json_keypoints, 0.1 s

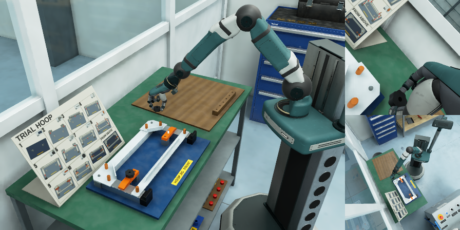R 550 -334 925, 0 0 -100, 81 -58 0, 16, tips 15 26 124, 16 69 125, 7 45 62. Base. Camera 896 926 1746, -27 -79 -55, -95 31 1
{"arm": {"points": [550.2, -333.8, 1044.9, 535.8, -323.7, 924.8, 565.0, -344.6, 925.0], "thumb": [15.1, 26.2, 124.0], "index": [15.8, 69.3, 124.8], "middle": [6.7, 45.0, 62.3]}, "base": [0.0, 0.0, 0.000]}

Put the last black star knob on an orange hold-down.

{"arm": {"points": [554.2, -268.4, 1045.1, 544.9, -263.4, 925.1, 562.9, -273.8, 925.1], "thumb": [15.9, 37.8, 121.1], "index": [16.5, 58.0, 122.3], "middle": [6.8, 45.0, 62.2]}}
